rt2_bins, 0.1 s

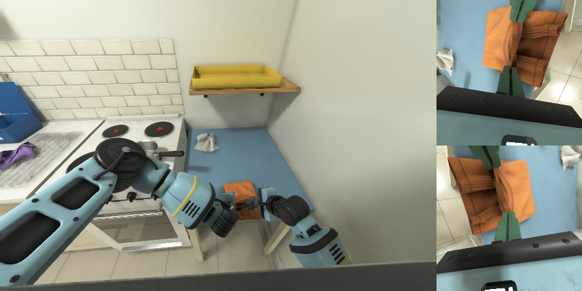R 428 -176 860, 60 31 -73, 76 4 64, 2. L 416 -76 860, 63 -23 -75, -77 -3 -64, 3. Base. Head -3 40. Camera 102 -4 1448, 76 -4 -64, -5 -100 0

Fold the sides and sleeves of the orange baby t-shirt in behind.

0 120 128 125 127 119 128 255 120 128 126 127 120 128 255 128 128 128 128 128
